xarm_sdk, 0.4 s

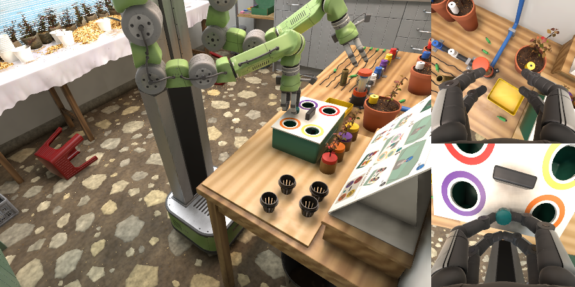R 418 138 132, 7 2 -100, 26 -96 0, 19, tips 18 -16 144, 18 19 145, -18 3 140, -18 -6 141. L 548 427 252, 49 24 -84, 44 -90 1, 61, tips 19 39 147, 18 -39 147, -18 -39 147, -18 39 147. Base. Camera 803 -691 707, -55 55 -63, 77 63 -11
right.set_servo_cartesian([418.1, 138.2, 132.2, -179.9, -4.3, 15.3])
right.set_gripper_position(128)
right.move_thumb(18.2, -16.3, 144.2)
right.move_index(18.4, 18.7, 144.9)
right.move_middle(-18.4, 3.5, 139.5)
right.move_ring(-18.4, -5.5, 140.5)
left.set_servo_cartesian([548.5, 427.0, 252.2, 179.6, -32.9, 26.4])
left.set_gripper_position(414)
left.move_thumb(18.6, 38.9, 146.6)
left.move_index(18.4, -38.5, 146.7)
left.move_middle(-18.4, -38.6, 146.6)
left.move_ring(-18.4, 38.6, 146.6)
base.move(0.0, 0.0, 0.0)

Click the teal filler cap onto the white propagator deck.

right.set_servo_cartesian([417.4, 137.8, 121.6, -179.9, -4.0, 15.3])
right.set_gripper_position(28)
right.move_thumb(18.4, 19.2, 121.7)
right.move_index(18.4, -32.1, 107.1)
right.move_middle(-18.4, -29.7, 112.6)
right.move_ring(-18.4, 29.8, 111.9)
left.set_servo_cartesian([548.0, 426.7, 252.6, 179.7, -32.9, 26.4])
left.set_gripper_position(413)
left.move_thumb(18.6, 38.2, 146.6)
left.move_index(18.4, -38.8, 146.7)
left.move_middle(-18.4, -38.9, 146.6)
left.move_ring(-18.4, 39.5, 146.5)
base.move(0.1, 0.0, 0.0)
